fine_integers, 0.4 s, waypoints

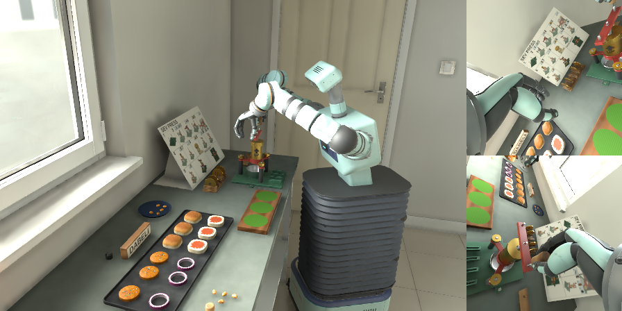R 432 -98 1065, 0 0 -100, 94 34 0, 13, tips 14 24 104, 19 50 105, 3 51 105. L 552 196 1090, 0 -1 -100, -70 71 -1, 29, tips 13 -18 105, 18 -60 106, 3 -61 105. Base. Camera 830 1514 1531, -16 -92 -36, -99 17 1
43163,-9809,106469,-17999,-25699,-27,1343,1356,2425,10401,1888,4958,10546,325,5096,10505,55243,19620,109008,-11960,29034,-102,2924,1285,-1838,10488,1785,-5993,10584,330,-6052,10487,0,0,0

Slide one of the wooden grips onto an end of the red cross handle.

43166,-9987,105694,-17987,-25813,8,0,1541,3875,9935,1756,3965,10169,357,4615,10316,55237,19604,109007,-11958,29032,-88,2932,1301,-1839,10492,1788,-5982,10582,333,-6016,10532,-30,-86,12
